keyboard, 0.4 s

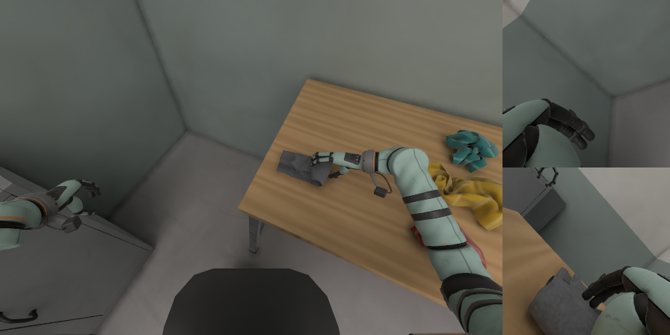R 227 507 326, -37 91 17, -83 -41 39, 62, tips 13 2 105, 18 76 105, 4 76 105. L -394 443 189, -1 100 9, 23 9 -97, 34, tips 13 -16 104, 18 -63 105, 3 -62 105. Base. Head 0 48. Camera 535, 0 83 55, 100 0 0

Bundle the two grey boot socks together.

R> f2 w1 x26 thumb 0 13 0 index 0 -15 0 middle 0 -14 0
